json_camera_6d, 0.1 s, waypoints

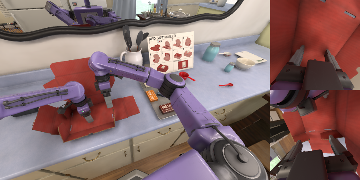R -144 54 573, 8 84 53, -30 -49 82, 94. L -269 145 608, 0 69 72, 48 63 -61, 72. Base. Camera 554, 0 -69 -72
{"right": {"position": [-0.144, 0.054, 0.573], "rotation": [-0.952, 0.223, -0.210, -0.295, -0.487, 0.822], "gripper": 0.094}, "left": {"position": [-0.269, 0.145, 0.608], "rotation": [0.875, -0.350, 0.334, 0.484, 0.632, -0.606], "gripper": 0.072}, "base": [0.000, 0.000, 0.000]}

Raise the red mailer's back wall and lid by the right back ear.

{"right": {"position": [-0.146, 0.053, 0.578], "rotation": [-0.952, 0.222, -0.210, -0.295, -0.488, 0.822], "gripper": 0.094}, "left": {"position": [-0.271, 0.144, 0.612], "rotation": [0.875, -0.347, 0.336, 0.483, 0.628, -0.610], "gripper": 0.071}, "base": [0.000, 0.000, 0.000]}
